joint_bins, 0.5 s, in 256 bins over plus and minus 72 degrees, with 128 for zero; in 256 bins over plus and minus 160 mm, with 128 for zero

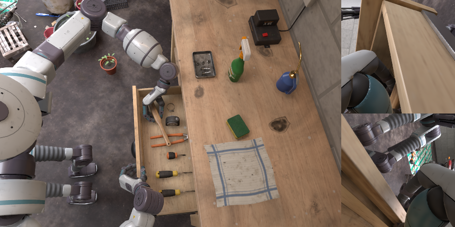R joints 84 59 -57 130 -68 74 53, 487 -79 84, 27 65 -71, -96 19 -20, 14, tips 17 37 152, 33 71 155, 6 71 153. L joints 111 62 -92 105 134 -75 -151, 591 194 23, 16 -64 -75, 97 24 0, 19, tips 21 -37 153, 29 -75 154, 6 -78 154. Torso joints 290. Camera 589 -283 1217, 6 38 -92, 99 -10 2

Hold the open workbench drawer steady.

128 128 128 128 128 128 128 0 128 128 128 128 127 127 128 128 128 128 128 128 128 128 128 128 50 127 148 133 128 114 133 127 119 131 128
